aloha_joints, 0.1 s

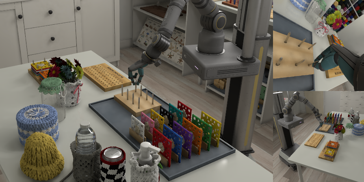R joints -20 36 16 102 -71 39 105, 509 210 75, 0 0 -100, 95 -30 0, 0, tips 13 29 105, 14 45 106, 5 37 60. Torso joints 484. Base. Camera 904 1726 828, -23 -86 -45, -97 25 1
[-0.356, 0.636, 0.278, 1.779, -1.235, 0.678, 1.841, 0.00, 0.013, 0.029, 0.105, 0.014, 0.045, 0.106, 0.005, 0.037, 0.060, 0.484, 0.000, 0.000, 0.000]

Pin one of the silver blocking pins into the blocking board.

[-0.293, 0.552, 0.306, 1.793, -1.153, 0.686, 1.718, 0.00, 0.013, 0.031, 0.104, 0.014, 0.042, 0.105, 0.005, 0.037, 0.060, 0.484, 0.000, 0.000, 0.000]
